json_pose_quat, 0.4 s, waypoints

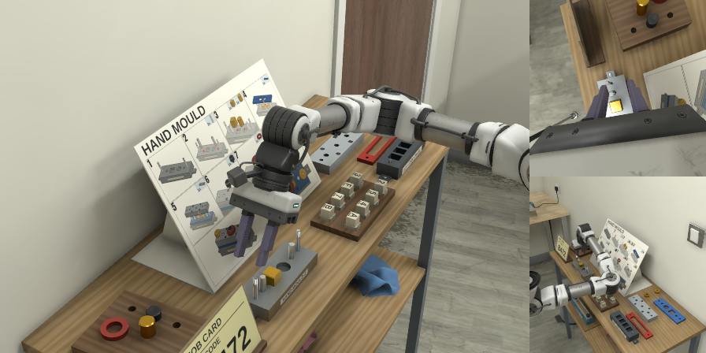R 603 429 104, -3 49 -87, 100 5 0, 34. Camera 8 1189 894, 50 -67 -55, -81 -59 -1
{"arm": {"position": [0.603, 0.429, 0.104], "rotation": [0.183, -0.668, -0.701, -0.172], "gripper": 0.034}}

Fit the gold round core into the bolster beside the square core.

{"arm": {"position": [0.668, 0.583, 0.105], "rotation": [0.157, -0.732, -0.640, -0.175], "gripper": 0.046}}
